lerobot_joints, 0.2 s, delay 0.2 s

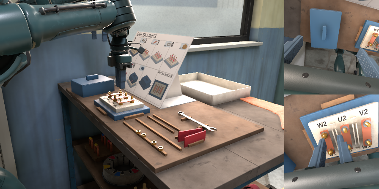R joints 99 -10 -108 58 -72 79 69, 490 104 101, 0 0 -100, -6 -100 0, 23. L joints 108 52 -89 84 -81 106 -147, 498 321 266, 0 0 -100, 0 -100 0, 110. Torso joints 388. Base. Camera 79 -711 355, 50 81 -31, 85 -53 0
{"right_j1.pos": 98.7, "right_j2.pos": -10.1, "right_j3.pos": -107.7, "right_j4.pos": 58.4, "right_j5.pos": -72.5, "right_j6.pos": 78.6, "right_j7.pos": 69.0, "right_grip.pos": 21, "left_j1.pos": 107.7, "left_j2.pos": 51.9, "left_j3.pos": -88.7, "left_j4.pos": 83.5, "left_j5.pos": -80.6, "left_j6.pos": 106.2, "left_j7.pos": -146.9, "left_grip.pos": 100, "t1.pos": 388.3, "forward.pos": 0.0, "left.pos": 0.0, "turn_left.pos": 0.0}

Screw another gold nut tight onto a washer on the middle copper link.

{"right_j1.pos": 100.2, "right_j2.pos": -0.6, "right_j3.pos": -107.1, "right_j4.pos": 72.1, "right_j5.pos": -74.7, "right_j6.pos": 77.3, "right_j7.pos": 55.1, "right_grip.pos": 21, "left_j1.pos": 107.7, "left_j2.pos": 51.9, "left_j3.pos": -88.7, "left_j4.pos": 83.5, "left_j5.pos": -80.6, "left_j6.pos": 106.2, "left_j7.pos": -146.9, "left_grip.pos": 100, "t1.pos": 388.3, "forward.pos": -0.1, "left.pos": -0.2, "turn_left.pos": 0.0}
